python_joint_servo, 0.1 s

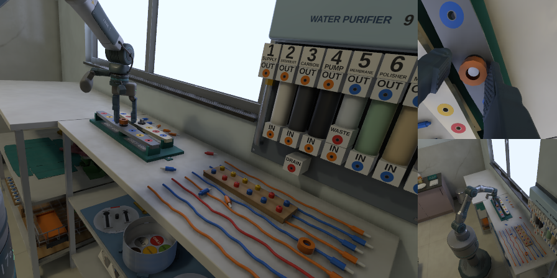R joints -47 39 88 0 53 -23, 452 447 912, 1 0 -100, -94 35 0, 45. Torso joints 134. Base. Camera 292 -493 1197, 50 80 -33, 87 -48 15
arm.servo_j([-0.816, 0.675, 1.528, -0.003, 0.930, -0.400])
arm.gripper.move(0.045)
torso.move(0.134)
base.move(0.000, 0.000, 0.000)

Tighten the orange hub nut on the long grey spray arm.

arm.servo_j([-0.807, 0.662, 1.554, 0.000, 0.918, -0.863])
